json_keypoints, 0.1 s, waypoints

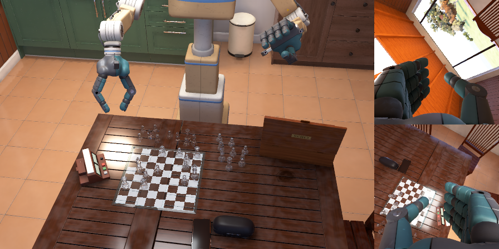R 853 -231 452, 54 6 -84, 37 -91 17, 40, tips 0 -35 181, 43 31 184, 14 31 184, -14 31 184, -43 31 184. L 659 357 622, 92 -22 31, 38 59 -71, 39, tips 0 34 180, 43 -31 184, 14 -31 184, -14 -31 184, -43 -31 184. Camera 1947 221 1353, -74 -12 -66, -14 99 -2
{"right": {"points": [788.5, -238.1, 552.7, 841.8, -203.7, 446.6, 863.9, -258.0, 456.8], "thumb": [0.0, -34.5, 180.7], "index": [42.7, 30.8, 183.6], "middle": [14.2, 30.8, 183.6], "ring": [-14.2, 30.8, 183.6], "little": [-42.7, 30.8, 183.6]}, "left": {"points": [548.0, 383.7, 584.3, 670.2, 374.7, 600.4, 647.6, 339.8, 642.8], "thumb": [0.0, 33.9, 180.2], "index": [42.7, -31.2, 183.7], "middle": [14.2, -31.2, 183.7], "ring": [-14.2, -31.2, 183.7], "little": [-42.7, -31.2, 183.7]}}

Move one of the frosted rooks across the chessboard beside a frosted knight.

{"right": {"points": [789.8, -239.9, 552.9, 841.8, -204.0, 446.5, 864.8, -258.7, 456.2], "thumb": [0.0, -34.4, 180.8], "index": [42.7, 31.2, 183.7], "middle": [14.2, 31.2, 183.7], "ring": [-14.2, 31.2, 183.7], "little": [-42.7, 31.2, 183.7]}, "left": {"points": [574.4, 331.6, 579.0, 685.6, 293.7, 540.3, 688.6, 288.9, 599.8], "thumb": [0.0, 34.3, 181.1], "index": [42.7, -31.5, 183.8], "middle": [14.2, -31.5, 183.8], "ring": [-14.2, -31.5, 183.8], "little": [-42.7, -31.5, 183.8]}}
